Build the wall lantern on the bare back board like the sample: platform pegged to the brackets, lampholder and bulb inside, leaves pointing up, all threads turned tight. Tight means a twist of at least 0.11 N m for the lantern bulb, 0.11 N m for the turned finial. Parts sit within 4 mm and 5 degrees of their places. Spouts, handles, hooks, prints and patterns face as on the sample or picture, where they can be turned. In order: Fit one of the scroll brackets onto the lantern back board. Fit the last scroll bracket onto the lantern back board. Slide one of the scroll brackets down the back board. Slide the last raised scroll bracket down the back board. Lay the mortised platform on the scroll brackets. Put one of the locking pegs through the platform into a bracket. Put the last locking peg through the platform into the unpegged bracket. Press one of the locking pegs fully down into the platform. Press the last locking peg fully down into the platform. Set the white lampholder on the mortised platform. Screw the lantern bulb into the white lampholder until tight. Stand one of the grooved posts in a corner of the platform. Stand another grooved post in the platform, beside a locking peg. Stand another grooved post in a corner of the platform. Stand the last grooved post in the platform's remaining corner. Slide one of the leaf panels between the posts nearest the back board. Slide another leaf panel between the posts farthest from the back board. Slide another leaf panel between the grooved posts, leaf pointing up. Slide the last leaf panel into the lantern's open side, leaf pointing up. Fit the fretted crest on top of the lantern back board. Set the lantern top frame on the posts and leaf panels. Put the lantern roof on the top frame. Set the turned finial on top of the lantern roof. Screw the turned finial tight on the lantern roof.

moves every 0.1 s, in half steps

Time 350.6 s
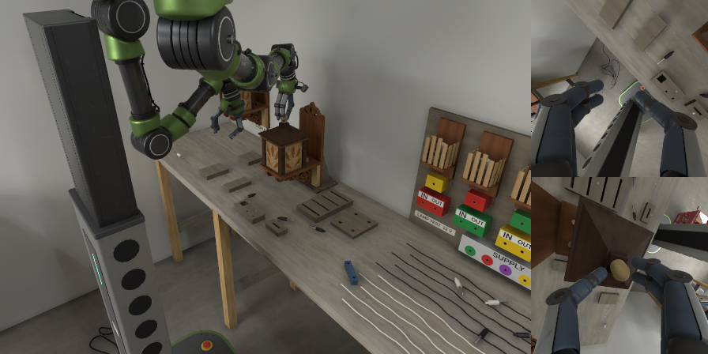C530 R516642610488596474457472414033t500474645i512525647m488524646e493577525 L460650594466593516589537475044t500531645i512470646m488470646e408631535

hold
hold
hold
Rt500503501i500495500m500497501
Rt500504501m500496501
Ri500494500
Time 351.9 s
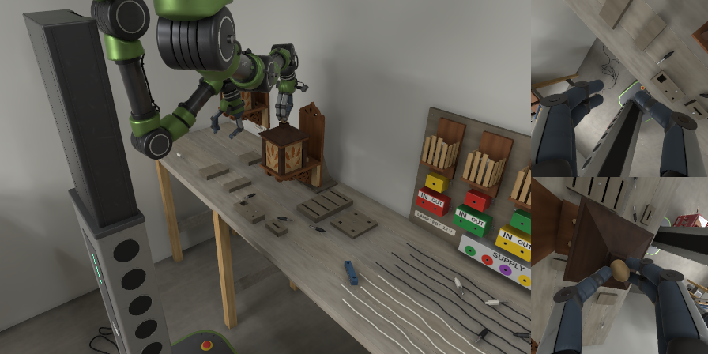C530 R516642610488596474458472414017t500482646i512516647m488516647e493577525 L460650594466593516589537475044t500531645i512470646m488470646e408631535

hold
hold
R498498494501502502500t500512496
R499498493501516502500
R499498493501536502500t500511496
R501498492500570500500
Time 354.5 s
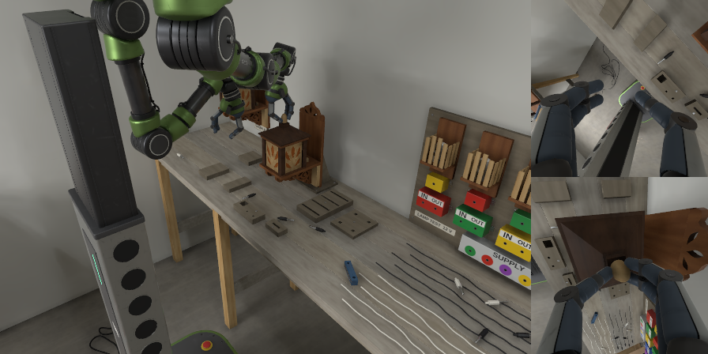C530 R515642609524596516577471556015t500483645i512515647m488515646e493575526 L460650594466593516589537475044t500531645i512470646m488470646e409631535

R497498503503644503500
R497498503503644503500
R498498504503644503500
R500498503504644502500
R501498504503644500500
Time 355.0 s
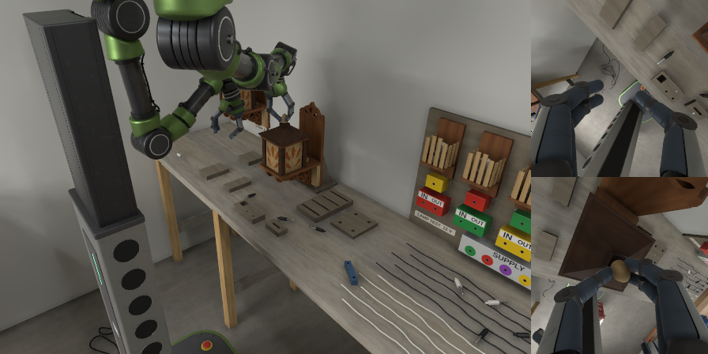C530 R515642609527596490591471470015t500483645i512515647m488515646e493576525 L460650594466593516589537475044t500531645i512470646m488470646e409631535

R501498504503642500500
R501498502503642500500
R501498502503642500500
R503498500503638500500
R502498499503618500500
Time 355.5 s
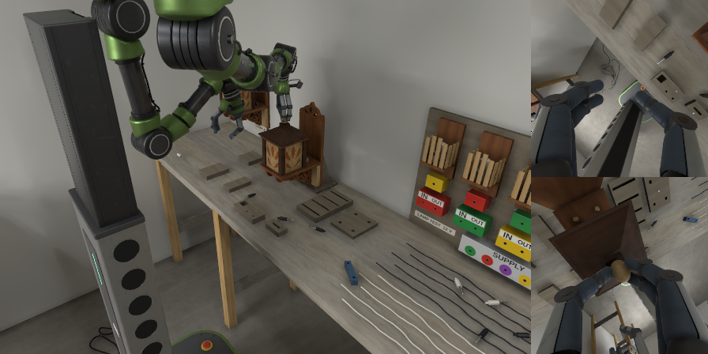C530 R516643609506596472522471407015t500483645i512515647m488515646e493577525 L460650594466593516589537475044t500531645i512470646m488470646e409631535

R502498499503590500500
R499498498503556500500
hold
hold
hold
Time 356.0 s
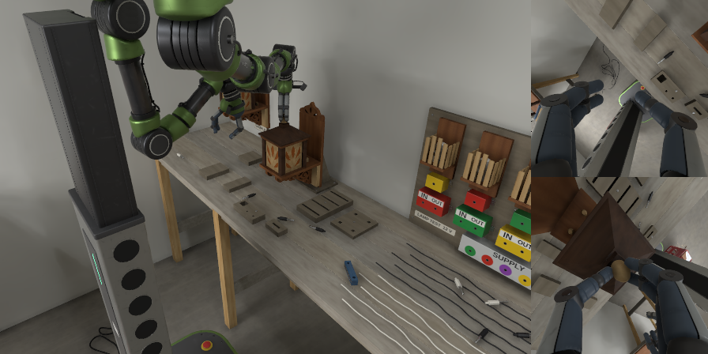C530 R516643610497596472491472404014t500484645i512515647m488515646e493577525 L460650594466593516589537475044t500531645i512470646m488470646e408631535

R499498496
hold
Rt500511497i500489496m500490497
Rt500504499i500496499m500497499
Rt500499500i500501500m500501500
Rt500498500i500502500m500502500
Rt500497500i500503500m500503500
Rt500496500i500504500m500504500
Rt500493500i500508500m500508500
Ri500507499m500506500
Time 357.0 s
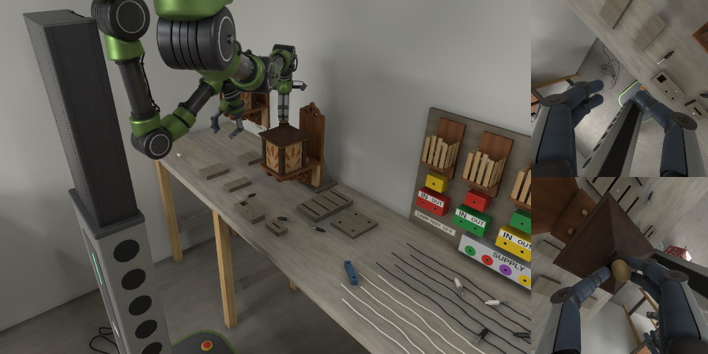C530 R515643610497596472491472404025t500478645i512521647m488521647e493577525 L460650594466593516589537475044t500531645i512470646m488470646e409631535

Ri500504499
hold
R500498494500498500500i500499500
R499498496500484500500
R498498494500464500500
R495498494500428500500
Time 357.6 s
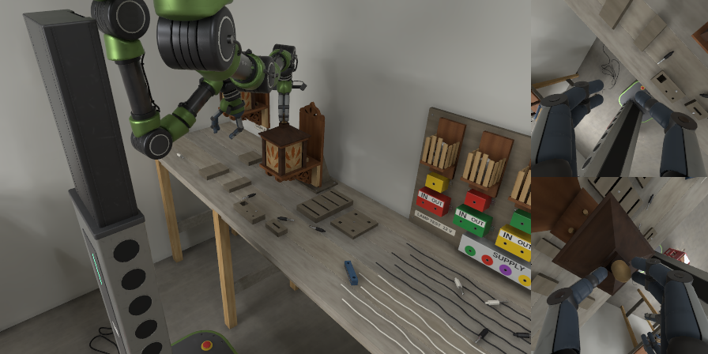C530 R516643610499596472497472404033t500474645i512524646m488525647e493577525 L460650594466593516589537475044t500531645i512470646m488470646e408631535

R493498492500398500500
R492498491500374500500
R495496491500364500500
R495496491500360500500
R495496491500358500500
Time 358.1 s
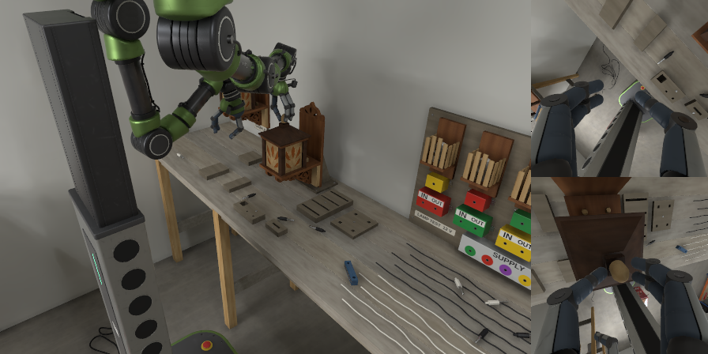C530 R515643609517596477557471423033t500474645i512524646m488525647e493577525 L460650594466593516589537475044t500531645i512470646m488470646e408631535

R497498490500358500500
R497498490501356502500
R499498490501358502500
R499498490498358501500
R501498489498358501500
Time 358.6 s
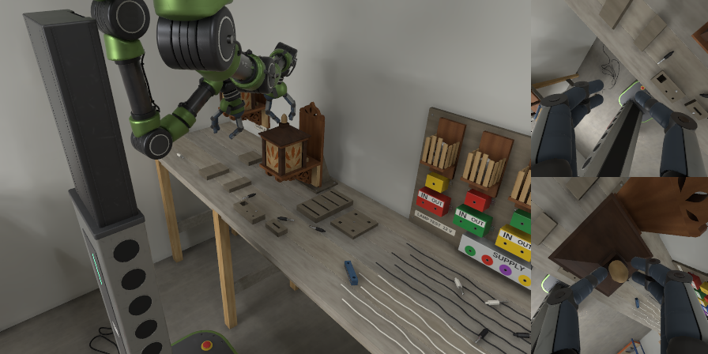C530 R516643608529596503595471510033t500474645i512524646m488525647e493577525 L460650594466593516589537475044t500531645i512470646m488470646e409631535

R499496490498358501500
R501496492498358501500
R501496492498358501500
R503496492500358500500
R503496492500358500500
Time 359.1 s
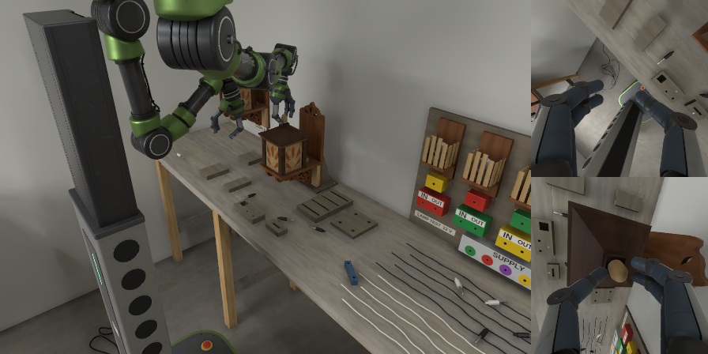C530 R516642609514596525548471583033t500474645i512524646m488525647e494575526 L460650594466593516589537475044t500531645i512470646m488470646e409631535

R503498492499358498500
R502498493499356498500
R502496496499356498500
R502496496499356498500
R503496497499358498500
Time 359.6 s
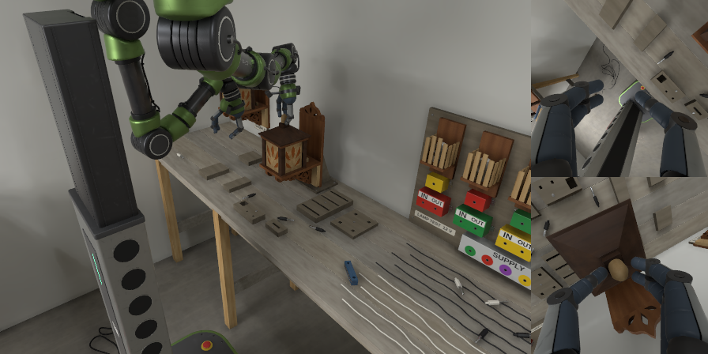C530 R516642609488596527462471588033t500474645i512524646m488525647e493575526 L460650594466593516589537475044t500531645i512470646m488470646e408631535

R503498497499358498500
R503498497499358498500
R502498499499358498500
R502498499500358497500
R500498500500358497500
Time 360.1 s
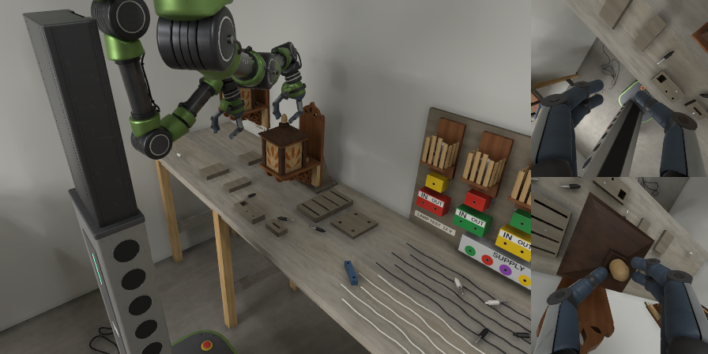C530 R516642609472596509409470530033t500474645i512524646m488525647e493575526 L460650594466593516589537475044t500531645i512470646m488470646e408631535

R500498500500358497500
R498496501502358499500
R497496500502358499500
R497498500502362499500
R499498498502382499500
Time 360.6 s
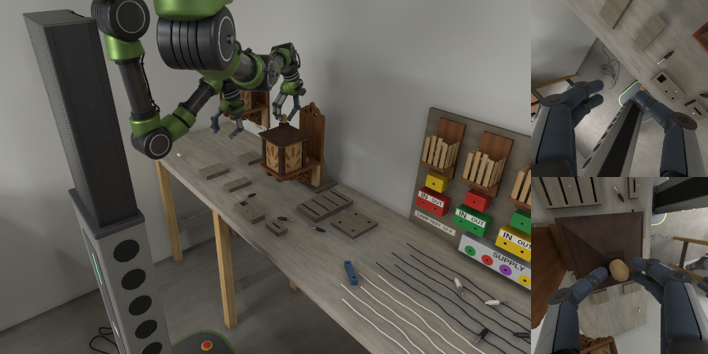C530 R516642609478596481428471437033t500474645i512524646m488525647e493577525 L460650594466593516589537475044t500531645i512470646m488470646e408631535

R499498498502410499500
R500498497502444499500
hold
hold
hold
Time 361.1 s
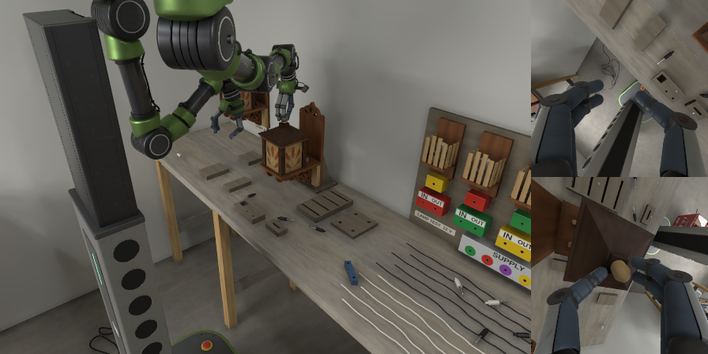C530 R516642610488596474458471414033t500474645i512524646m488525647e493577525 L460650594466593516589537475044t500531645i512470646m488470646e408631535

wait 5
R498498494
hold
hold
hold
Rt500504500i500496500m500495500
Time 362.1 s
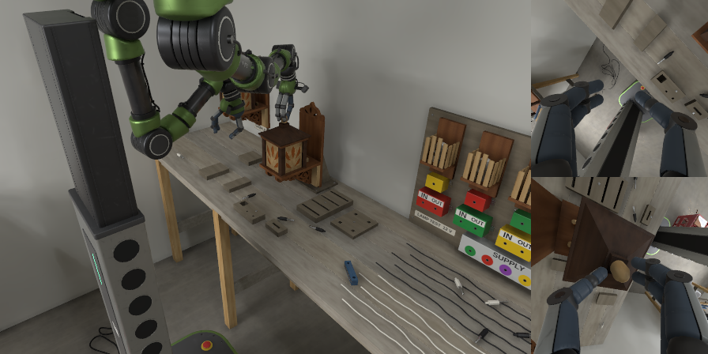C530 R516642609488596474459472414033t500474645i512524646m488525647e493578525 L460650594466593516589537475044t500531645i512470646m488470646e408631535

Rt500505500i500495500
Rt500505500m500494500
Rt500505500i500495500m500494500
Rt500505500i500495500m500494500
Rt500505500i500495500m500494500
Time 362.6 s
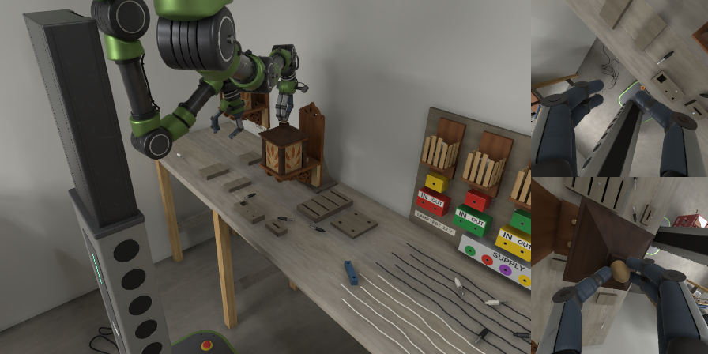C530 R516642609488596474459471414019t500481646i512517647m488517647e493578525 L460650594466593516589537475044t500531645i512470646m488470646e408631535

Rt500499500i500495500m500499500
Rt500503499i500498500m500497499
Rt500509497i500494498m500492497
Rt500515494i500491496m500488495
Rt500512495i500492496m500490496
Rt500512496i500492497
R499496496500502500500t500511496
R500496494500516500500
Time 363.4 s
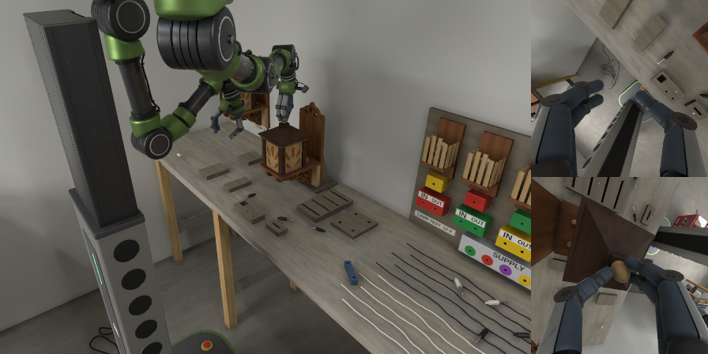C530 R516643609488596474459471414015t500483645i512515646m488516647e493578525 L460650594466593516589537475044t500531645i512470646m488470646e408631535

R500496494500536500500
R502496493501572502500
R503496492501602502500
R502498490500626500500
R502498490500636500500
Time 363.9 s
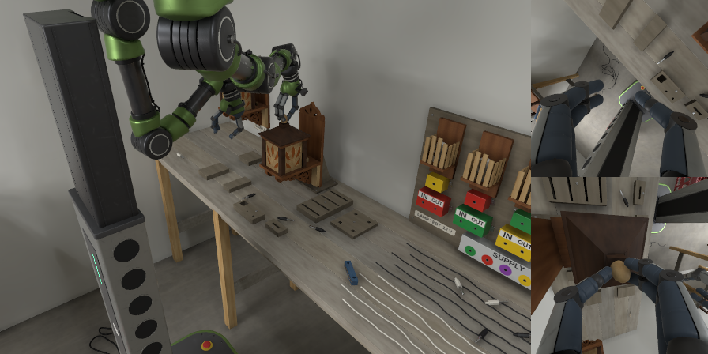C530 R516643609477596482425471441015t500483645i512515646m488516647e493578525 L460650594466593516589537475044t500531645i512470646m488470646e408631535

R501496489499640498500
R499496490502642499500
R499496490500642497500t500513495i500491497m500489496
R499496490502642499500t500512496i500492497
R498498489500642500500t500513495i500490497m500488496
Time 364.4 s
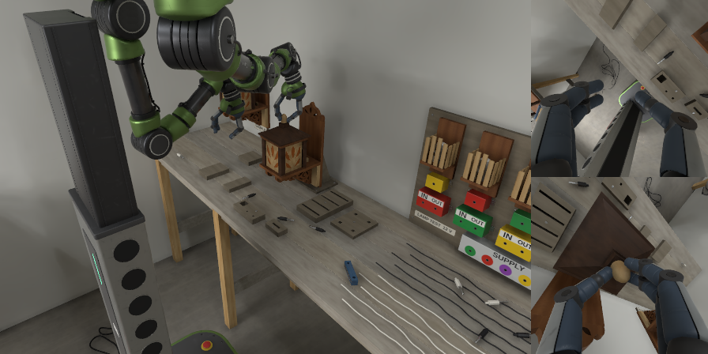C530 R516643609471596505406471516015t500483645i512515646m488515647e493577525 L460650594466593516589537475044t500531645i512470646m488470646e408631535

R497498490500642500500t500515494i500489496m500487495
R495498491498644501500m500486495
R496496493498644501500
R495496494498642501500m500487495
R495496494500642500500
